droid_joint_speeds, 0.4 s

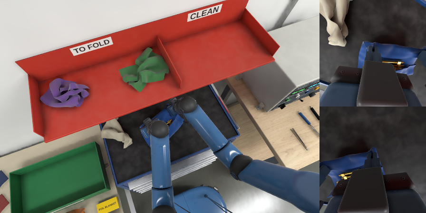R joints -18 21 85 -1 -77 2, 639 -39 75, 47 13 -87, 27 -96 0, 4. L joints -19 12 98 -16 -86 32, 584 111 75, 47 14 -87, 27 -96 0, 4. Torso joints 841. Base. Camera 238 157 991, 42 -14 -90, -37 -93 -2

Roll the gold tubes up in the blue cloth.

[0.00, 0.21, -0.42, 0.00, 0.14, 0.00, 0.96, 0.09, 0.14, -0.30, 0.08, 0.14, -0.04, 0.96, 0.000, 0.000, 0.000, 0.000]
